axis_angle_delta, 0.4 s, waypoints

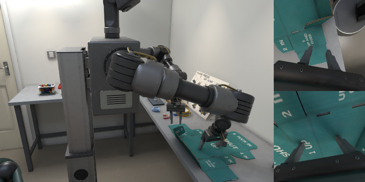R 555 -38 17, -1 35 -94, -100 -4 0, 96. L 448 172 63, 0 -17 -99, -88 46 -8, 42. Base. Camera 0 -820 624, 18 93 -32, 98 -19 0

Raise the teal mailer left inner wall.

right position: -0.1 -0.1 -1.1; rotation: -0.88 0.05 -0.47 0.5; gripper: 9.6
left position: 2.0 3.4 -1.4; rotation: 0.08 -0.15 -0.99 28.3
base: 0.0 0.0 0.0
